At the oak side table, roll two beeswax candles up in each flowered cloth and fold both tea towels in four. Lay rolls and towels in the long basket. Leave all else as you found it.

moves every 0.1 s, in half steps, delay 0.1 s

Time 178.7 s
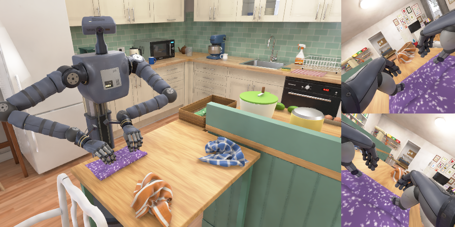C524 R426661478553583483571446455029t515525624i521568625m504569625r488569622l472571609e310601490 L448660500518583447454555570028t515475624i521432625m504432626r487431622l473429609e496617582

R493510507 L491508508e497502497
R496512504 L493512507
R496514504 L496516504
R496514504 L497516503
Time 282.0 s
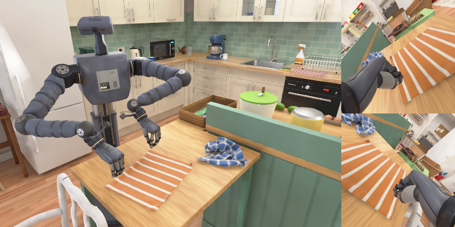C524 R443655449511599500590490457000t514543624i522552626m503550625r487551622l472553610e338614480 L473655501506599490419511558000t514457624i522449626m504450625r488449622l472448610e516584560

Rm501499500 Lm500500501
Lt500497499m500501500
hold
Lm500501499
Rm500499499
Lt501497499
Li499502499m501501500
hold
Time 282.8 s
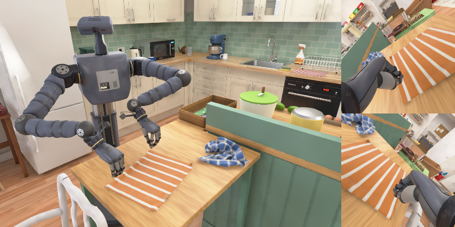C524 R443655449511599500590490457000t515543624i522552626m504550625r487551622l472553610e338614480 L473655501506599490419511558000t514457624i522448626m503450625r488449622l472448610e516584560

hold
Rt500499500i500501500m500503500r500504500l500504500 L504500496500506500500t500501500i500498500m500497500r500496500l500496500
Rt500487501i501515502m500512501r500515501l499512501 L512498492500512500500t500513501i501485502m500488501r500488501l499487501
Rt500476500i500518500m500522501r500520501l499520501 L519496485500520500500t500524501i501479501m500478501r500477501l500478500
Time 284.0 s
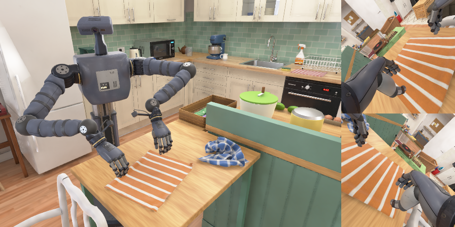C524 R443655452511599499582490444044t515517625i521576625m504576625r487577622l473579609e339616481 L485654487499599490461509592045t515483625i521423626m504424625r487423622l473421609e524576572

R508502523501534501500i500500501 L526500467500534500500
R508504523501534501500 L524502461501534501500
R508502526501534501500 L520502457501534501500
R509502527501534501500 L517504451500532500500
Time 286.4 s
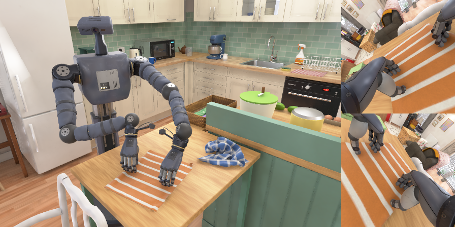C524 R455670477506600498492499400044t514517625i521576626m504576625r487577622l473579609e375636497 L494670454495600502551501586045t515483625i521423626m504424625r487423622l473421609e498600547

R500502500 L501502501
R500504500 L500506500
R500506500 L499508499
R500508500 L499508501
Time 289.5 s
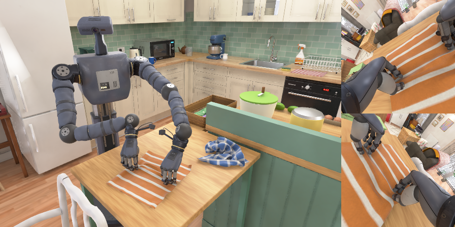C524 R455670476506600498492499400005t515533625i522551626m504556625r487550622l472555609e375636497 L494670454495600502551501586016t515472624i521448626m504436625r487446622l472444609e497600546

R500508500m500496500l501495500 Lt503475492i499513494m500506498
Ri500499499m500496500 L500508500t503471489i498516493m500508498r500501500l500501500
R499508501501500501500i500499500 Li498516493m500506498r500502500l500502500
Rt500512497i499495498m500498499 Lm500505499
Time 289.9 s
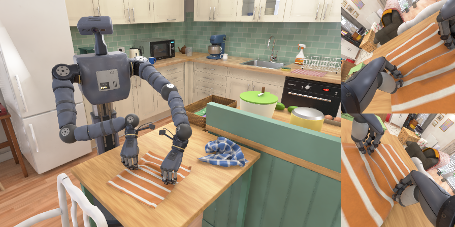C524 R455670476506600498492498400003t516533625i521551625m504551625r488547622l473550609e375636498 L494670454495600502551501586004t515464623i523449625m504441624r487448622l472446609e497600546

Rt501522492i499489495m500496497 L500508500t503476490i495517492r500503500l500502500
Rt503531487i498484493m501493496 Li498518492m500505498l500502500
R500508500 Lt504476490i497519492m500506498r500503499l500502500
hold
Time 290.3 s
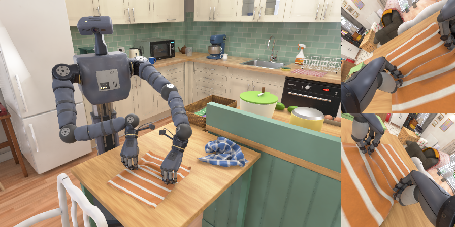C524 R455670476506600498492499400000t517536624i526551626m504550625r488547622l473549609e375636498 L494670454495600502551501586003t514463623i521449626m504442624r487450622l472449609e497600546

Lt504475489i498519491l500502500
Ri492486494 Lt504474489m501506498r500502500
hold
R500510500t501530487i493485493m500492496
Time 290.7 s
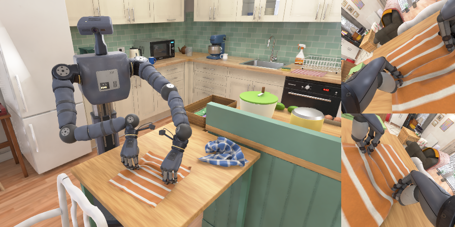C524 R455670476506600498492499400000t518536624i526550626m505550625r488547622l473549609e375636498 L494670454495600502551501586002t514463623i521450626m504442624r487452622l472451609e497600546

R500510500i494484493m500491496 L500510500
Rt502530487i496482492
hold
L501508501
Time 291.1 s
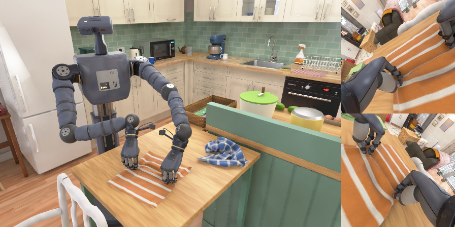C524 R455670477506600498492499400000t517537624i520552626m504549625r488547622l473549609e375636498 L494670454495600502551501586002t514463623i521449626m505442624r487452622l472451609e497601546

hold
L500510500
hold
R500508500
hold
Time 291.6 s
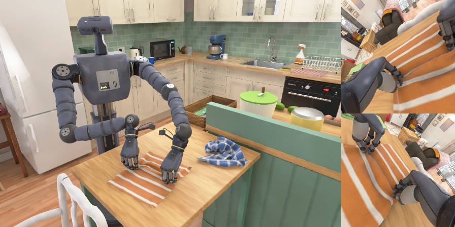C524 R455670477506600498492499400000t518537625i523551626m504549625r488547622l473549609e375636498 L494670454495600502551501586002t514463623i521449626m505442624r487452622l472451609e497601546

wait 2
R500500500 L501502501499500501500
R499492501499500501500 L503492500
R500480500496500501500 L503480500497500503500
R500468500496500501500t500530487 L501468499496500504500
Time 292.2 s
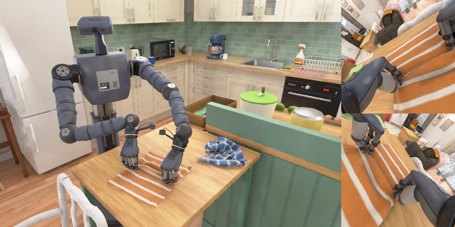C524 R455669476505600498492498400000t518537625i523551626m504549625r488547622l473549609e375635497 L494669454495600501551502586002t514463623i521449626m505443624r487453622l472451609e500600548

R499464501496500501500m500491496 L501464501496498504500
R499466501496498501500 L500464503494498503500
R500466500494496500500t500530486i496481491 L503466503496498501500
R500466500494496500500t501530486 L504466504497496503500
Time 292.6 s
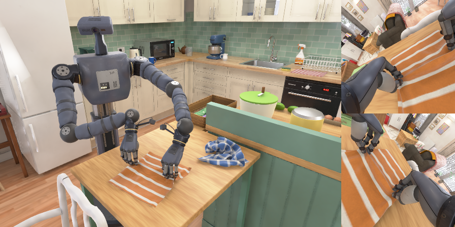C524 R455661476504600494493494400000t518539624i523552626m503545624r488547622l473549609e376633496 L494661454492600497550507586001t514463623i521449626m505444624r487453622l472451609e505596551

R500470500496494501500i496479491m502495498 L503470506497496503500
R499474499496494501500t502528487 L503472506496496501500
R499478499497494500500 L503478506496496501500
R500484500497496500500m500494496 L503486506
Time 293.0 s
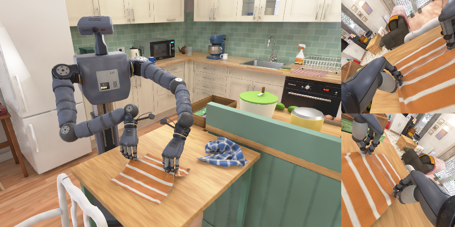C524 R455655476504599491497491400000t518540624i522553627m505546625r488547622l473549609e377631494 L495655455491599494547510588001t514463623i521449626m505444624r487453622l472451609e510594555

R500492500 L501494501
Re497494494
hold
hold
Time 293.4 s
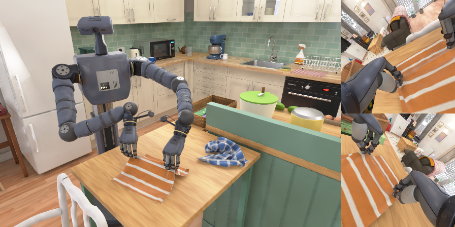C524 R455653476505599490499490401000t517540624i522553627m504545624r488547622l473549609e377630493 L495653455491599493546510588001t514463623i521449626m505444624r487453622l472451609e510593556

hold
hold
R500492500499498499500 L500490503499498501500e508488506
R500480500497496500500 L500480503497498503500
R500468500494496500500 L501468501494498503500
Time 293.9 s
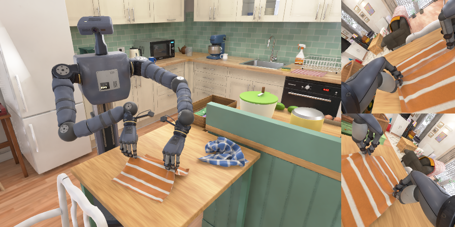C524 R455652476505599489500489401000t517540624i522553627m504545624r488547622l473549609e377630492 L495652455490599493545511588001t514463623i521449626m505444624r487453622l472451609e512591557

R500460500493496498500 L503460503494496503500
R501458499493496498500 L504456504494496503500
R501458499492494500500e506478483 L504456504493496504500
R503458497492494500500e504462472 L506458503493496504500
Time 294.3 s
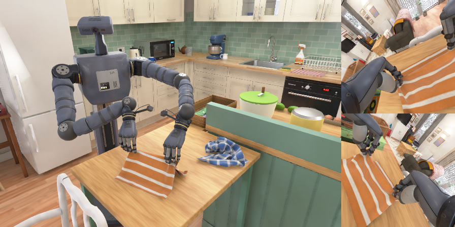C524 R455643475506599484503484401000t517540624i522553627m504545624r488547622l473549609e378626489 L496643456488599488543516589001t514463623i521449626m505444624r487453622l472451609e516588561

R503458497492494500500e503440459 L506458503493496504500
R503458497493494498500e501436460 L506456503493496504500
R502458496493494498500e502444470 L505458506493494504500
R504458499492494500500e506452478 L505458506491494503500
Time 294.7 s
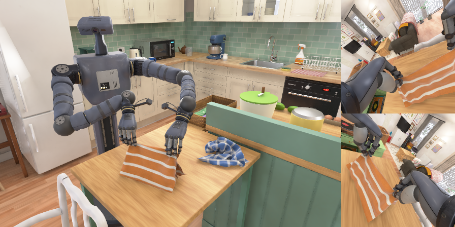C524 R456635475507597479507478403000t517540624i522553627m504545624r488547622l473549609e378616483 L497635456486597483540522589001t514462623i521449626m505444624r487453622l472451609e518585564

R504458499492494500500e506462483 L510458507491494503500
R506460497493494498500e503472489 L511460506493494504500
R506460495493494498500 L513460505491494503500
R506462495492494500500 L510462505491494503500
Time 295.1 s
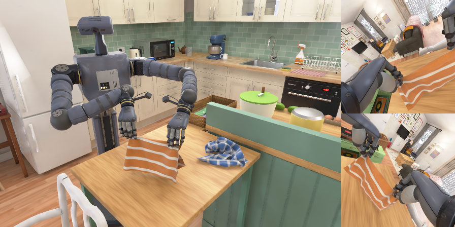C524 R457625474509596473512472405000t517540624i522553627m504545624r488547622l473549609e379606479 L499625457484596475534529589001t514462623i521449626m505444624r487453622l472451609e522581569

R506468497492494500500 L510468507494494503500
R506474497493494498500 L508476506494496503500
R504482499 L506482503496496501500
R501490499 L501492501
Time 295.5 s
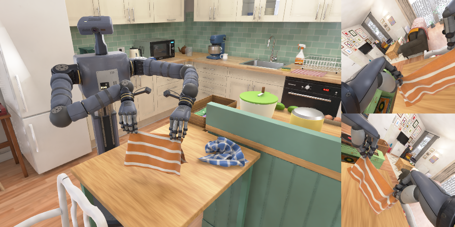C524 R459618472511594468516466407000t517540624i522553627m504545624r488547622l473549609e380603478 L502618458484594470530534589001t514462623i521449626m505444624r487453622l472451609e524579573

hold
L500500500
hold
hold
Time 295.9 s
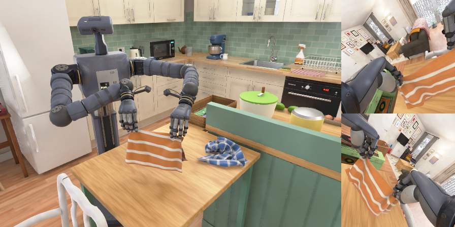C524 R459617472511594468516466407000t517540624i522553627m504545624r488547622l473549609e380603478 L502618458484594469529534589001t514462623i521449626m505444624r487453622l472451609e524579573

hold
L500500500
hold
hold
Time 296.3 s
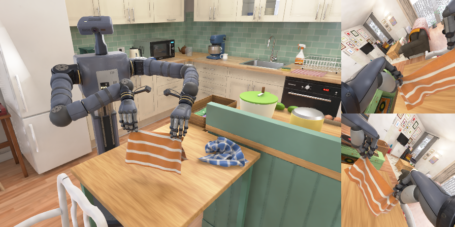C524 R459618472511594468516466407000t517540624i522553627m504545624r488547622l473549609e380603478 L502617458484594469529534589001t514462623i521449626m505444624r487453622l472451609e524579573

hold
hold
hold
hold
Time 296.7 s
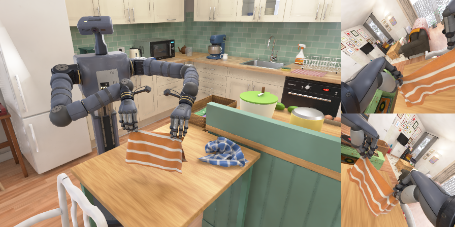C524 R459618472511594468516466407000t517540624i522553627m504545624r488547622l473549609e380603478 L502618458484594469529534589001t514462623i521449626m505444624r487453622l472451609e524579573

hold
hold
hold
hold
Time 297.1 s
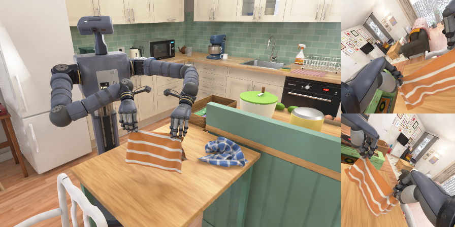C524 R459618472511594468516466407000t517540624i522553627m504545624r488547622l473549609e380603478 L502618458484594469529534589001t514462623i521449626m505444624r487453622l472451609e524579573

hold
hold
hold
hold
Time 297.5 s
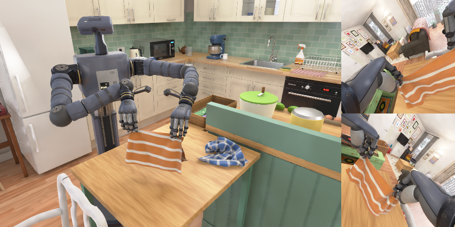C524 R459618472511594468516466407000t517540624i522553627m504545624r488547622l473549609e380603478 L502618458484594469529534589001t514462623i521449626m505444624r487453622l472451609e524579573

hold
R506488503496498498500 L507488504496500501500e505492509
R513476507493498498500e516472496 L515476510493498501500
R521462513487498498500e523442492 L525462518489498502500
R528452518486496497500e531424495 L529452522487498504500
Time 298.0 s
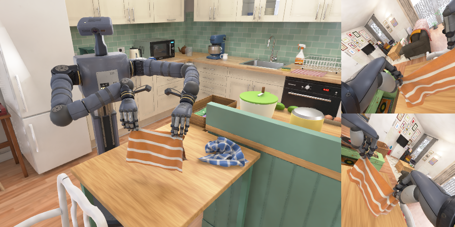C524 R461614473512593464516463409000t517540624i522553627m504545624r488547622l473549609e383597477 L504614459483592466528538588001t514462623i521449626m505444624r487453622l472451609e526577577

R532452522486496497500e531428498 L533452526487496504500
R531450521486496497500e531434504 L535450525487496504500
R531452521486496497500e535442511 L535452525487498504500m500504498
R532454522487496498500e535444514 L535454525487498504500
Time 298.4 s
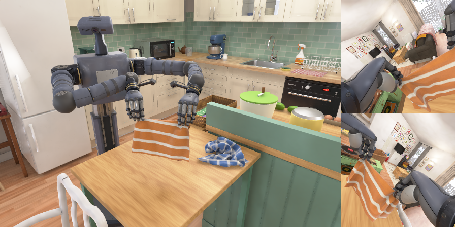C524 R468603477515588454518452414000t517540624i522553627m504545624r488547622l473549609e390582477 L512603464482588456525548584000t513460622i521449626m505445624r487453622l472451609e529577585

R533456524489498497500e536452518 L536456527487498504500
R535456525489498497500e536462521 L539456529489498502500
R537458525489496497500e536464524 L539458529489496502500
R536458527489496497500e533468524 L539460529490496504500
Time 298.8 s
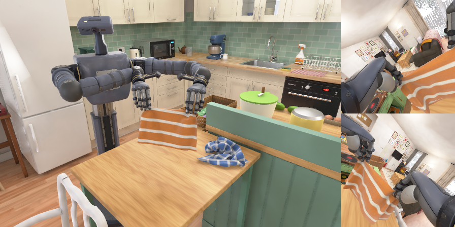C524 R475594481517583447518445419000t517540624i522553627m504545624r488547622l473549609e396574480 L519594469480583448522555580000t513460622i521449626m505445624r487453622l472451609e531577591

R536460527492496497500e532470525 L539460532491498503500
R537462528492496497500e533462529 L539462532491498503500
R539462529492496497500e533448535 L541464532490498501500
R539464529492498497500e527436538 L541464532490498501500
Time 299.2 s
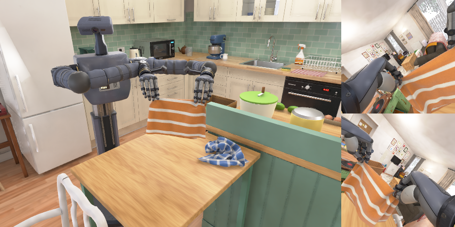C524 R485584487521578441520438424000t517540624i522553627m504545624r488547622l473549609e406563488 L529584476480578441519562576000t513460622i521449626m505445624r487453622l472451609e533578599

R535468528492498497500e527452538 L537468531493498501500
R532472525493498498500 L533474529494498503500
R525480518496498498500 L525480521496498501500
R517486512 L518486513497498500500
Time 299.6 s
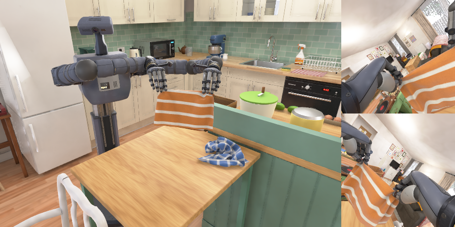C524 R492578493522575438520434428000t517540624i522553627m504545624r488547622l473549609e410557494 L536578482480575437517566573000t512460622i521449626m505445624r487453622l472451609e533578603

R507492507499498499500 L508492506
hold
hold
R499500499
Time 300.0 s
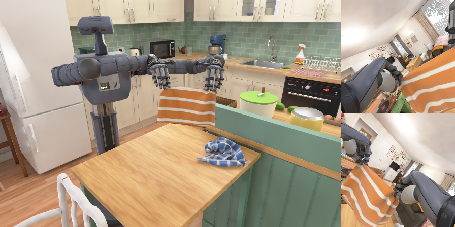C524 R495576494523574437520433429000t517540624i522553627m504545624r488547622l473549609e412556496 L539576484480574436516567572000t512460622i521449626m505445624r487453622l472451609e533578604

hold
hold
hold
B500500502
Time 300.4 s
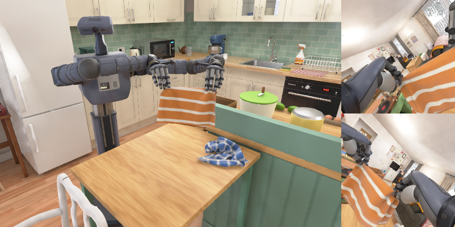C524 R495576494524574437520433429000t517540624i522553627m504545624r488547622l473549609e412556496 L539576484480574436516567572000t512460622i521449626m505445624r487453622l472451609e533578604

B500500509
B500500518
B500500528
R503500506 L504500507 B500500537
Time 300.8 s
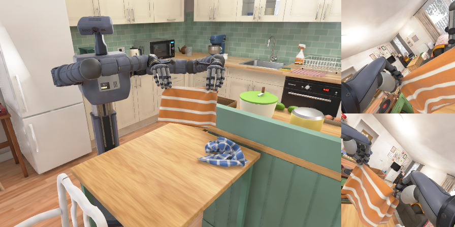C524 R498576497526574438522433429000t517540624i522553627m504545624r488547622l473549609e417556497 L543576489483574435514567573000t512460622i521449626m505445624r487453622l472451609e533578611

B500500546
B500500553
R500498503 B500500559
L499498501 B500500564
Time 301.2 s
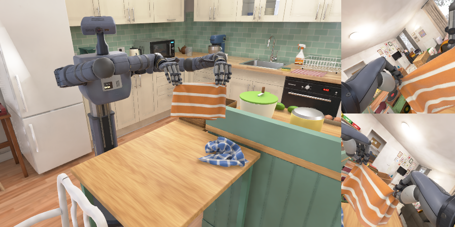C524 R512576515535574442533433434000t517540624i522553627m504545624r488547622l473549609e433556502 L557576513493574433503567574000t512460622i521449626m505445624r487453622l472451609e528578634

L500498503 B500500570
B500500574
B499500577
B499500578
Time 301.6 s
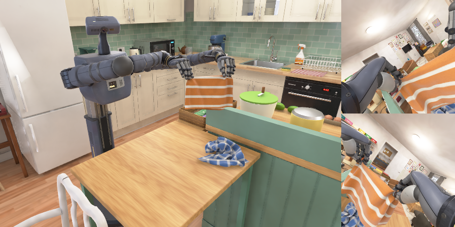C524 R527576543546574451547433442000t517540624i522553627m504545624r488547622l473549609e453556514 L572576551507574433486567573000t512460622i521449626m505445624r487453622l472451609e516578663

B500500579
B500500579
B500500577
B500500574
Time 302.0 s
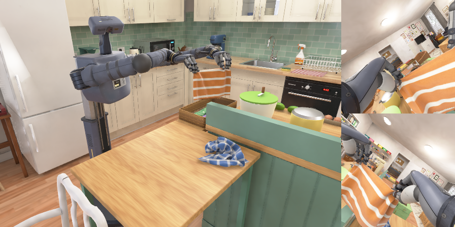C524 R535576572556574462558433454000t517540624i522553627m504545624r488547622l473549609e467556526 L577576591522574436471567568000t512460622i521449626m505445624r487453622l472451609e502578685

B500500570
B500500566
B500500559
B499500552
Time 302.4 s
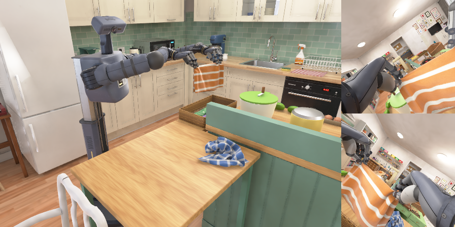C524 R537576604563574475567433467000t517540624i522553627m504545624r488547622l473549609e481556544 L574576631535574443457567560000t512460622i521449626m505445624r487453622l472451609e480578706

B499500545
B500500537
L502498496 B500500528
R502500496 L503500494 B500500518
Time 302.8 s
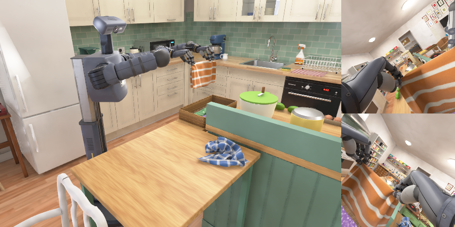C524 R534576626566574485571433478000t517540624i522553626m504545624r488547622l473549609e488556558 L566576658543574449448567553000t512459622i521449626m505445624r487453622l472451609e461578718

B500500509
R500500494 L500500494
hold
hold
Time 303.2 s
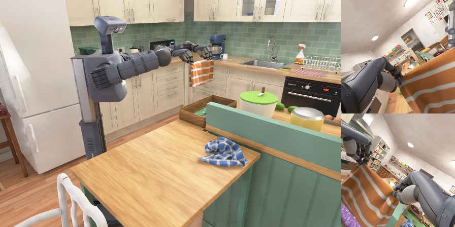C524 R533576629566574487571433480000t517540624i522553626m504545624r488547622l473549609e489556560 L565576662545574450447567552000t512459622i521449626m505445624r487453622l472451609e459578720

hold
hold
hold
hold
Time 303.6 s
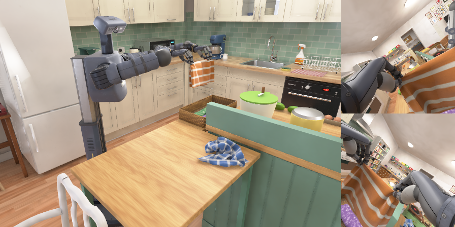C524 R533576629566574487571433480000t517540624i522553626m504545624r488547622l473549609e489556560 L565576662545574450447567552000t512459622i521449626m505445624r487453622l472451609e459578719

hold
hold
hold
hold
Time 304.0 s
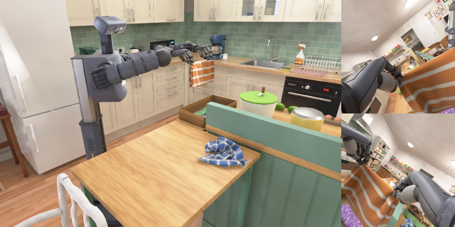C524 R533576629566574487571433480000t517540624i522553626m504545624r488547622l473549609e489556560 L565576662545574450447567552000t512459622i521449626m505445624r487453622l472451609e459578719

hold
hold
hold
hold
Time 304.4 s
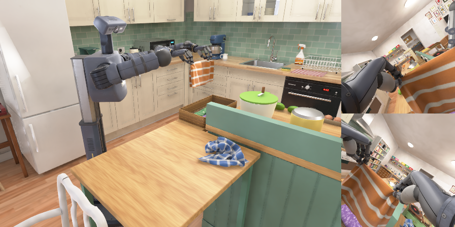C524 R533576629566574487571433480000t517540624i522553626m504545624r488547622l473549609e489556560 L565576662545574450447567552000t512459622i521449626m505445624r487453622l472451609e459578719

hold
hold
hold
hold
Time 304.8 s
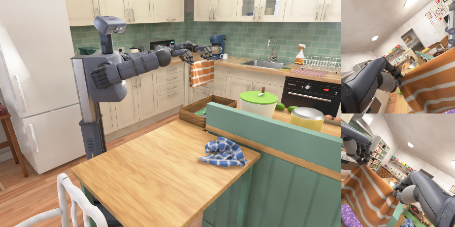C524 R533576629566574487571433480000t517540624i522553626m504545624r488547622l473549609e489556560 L565576662545574450447567552000t512459622i521449626m505445624r487453622l472451609e459578719

hold
hold
hold
hold
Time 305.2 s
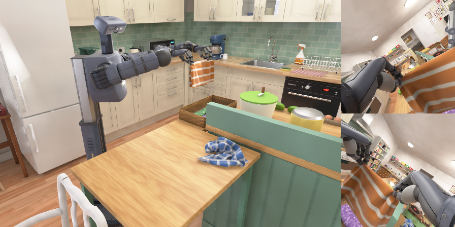C524 R533576629566574487571433480000t517540624i522553626m504545624r488547622l473549609e489556560 L565576662545574450447567552000t512459622i521449626m505445624r487453622l472451609e459578719

hold
hold
hold
hold
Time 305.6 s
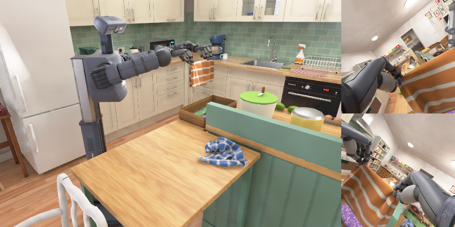C524 R533576629566574487571433480000t517540624i522553626m504545624r488547622l473549609e489556560 L565576662545574450447567552000t512459622i521449626m505445624r487453622l472451609e459578719

hold
hold
hold
hold
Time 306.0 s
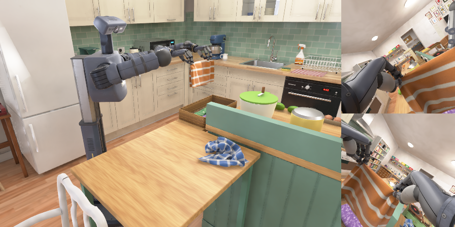C524 R533576629566574487571433480000t517540624i522553626m504545624r488547622l473549609e489556560 L565576662545574450447567552000t512459622i521449626m505445624r487453622l472451609e459578719

hold
hold
hold
hold
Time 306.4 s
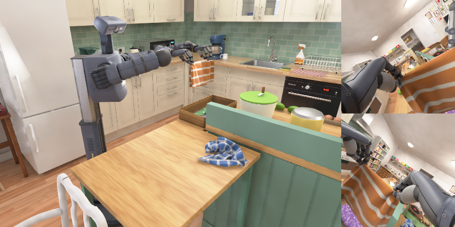C524 R533576629566574487571433480000t517540624i522553626m504545624r488547622l473549609e489556560 L565576662545574450447567552000t512459622i521449626m505445624r487453622l472451609e459578719

R500510500 L500510500501500501500
R503522503500500503500 L501522501
R504534504501502507500 L506534503503502503500
R505542506501502507500 L507544504504502504500
